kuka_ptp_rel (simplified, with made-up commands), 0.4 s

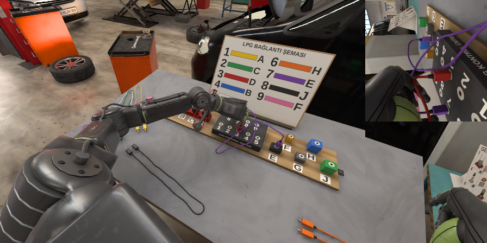R joints 77 80 -63 105 76 -68 40, 495 -394 1036, 4 17 -98, 98 -17 0, 72, tips 15 -12 123, 15 105 124, 6 44 74, -10 40 66, -21 39 60. L joints 43 49 -46 93 77 -33 -76, 615 214 905, 77 3 -63, -12 99 -10, 12, tips 15 -28 124, 15 -65 125, 6 -44 74, -10 -40 66, -21 -39 60. Torso joints 405. Base. Head 42 45. Camera 84 53 1376, 52 47 -71, 66 -75 0

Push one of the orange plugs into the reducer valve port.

R: PTP_REL {A1 -0.01, A2 -0.15, A3 -0.03, A4 -0.18, A5 -0.04, A6 -0.01, A7 -0.05}
R: GRIP(71.7)
L: PTP_REL {A1 0.43, A2 5.17, A3 2.96, A4 11.63, A5 -12.52, A6 -8.04, A7 23.10}
L: GRIP(11.8)
